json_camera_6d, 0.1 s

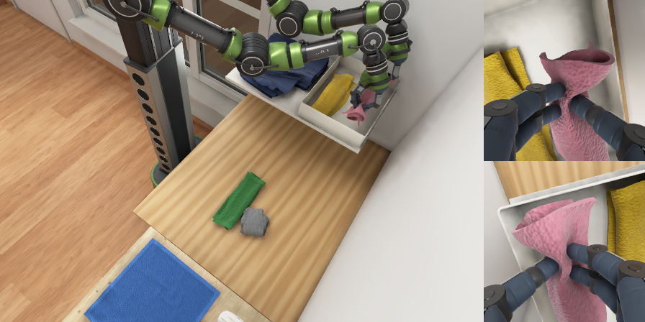R 409 -193 1053, -5 52 85, -72 -61 33, 7, tips 0 -13 145, 12 11 146, -12 11 146. L 508 -308 1126, -5 52 85, 54 73 -41, 6, tips 0 15 146, 12 -7 147, -12 -9 147. Base. Camera 1241, 5 -52 -85
{"right": {"position": [0.409, -0.193, 1.053], "rotation": [-0.695, 0.591, -0.409, -0.717, -0.612, 0.334], "gripper": 0.007, "thumb": [0.000, -0.013, 0.145], "index": [0.012, 0.011, 0.146], "middle": [-0.012, 0.011, 0.146]}, "left": {"position": [0.508, -0.308, 1.126], "rotation": [0.841, -0.441, 0.314, 0.539, 0.734, -0.413], "gripper": 0.006, "thumb": [0.000, 0.015, 0.146], "index": [0.012, -0.007, 0.147], "middle": [-0.012, -0.009, 0.147]}, "base": [0.000, 0.000, 0.000]}

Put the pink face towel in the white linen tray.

{"right": {"position": [0.414, -0.186, 1.065], "rotation": [-0.695, 0.592, -0.409, -0.717, -0.613, 0.332], "gripper": 0.000, "thumb": [0.000, -0.005, 0.142], "index": [0.012, 0.004, 0.144], "middle": [-0.012, 0.006, 0.144]}, "left": {"position": [0.512, -0.302, 1.138], "rotation": [0.840, -0.441, 0.315, 0.540, 0.734, -0.412], "gripper": 0.000, "thumb": [0.000, 0.003, 0.141], "index": [0.012, 0.003, 0.143], "middle": [-0.012, 0.000, 0.143]}, "base": [0.000, 0.000, 0.000]}
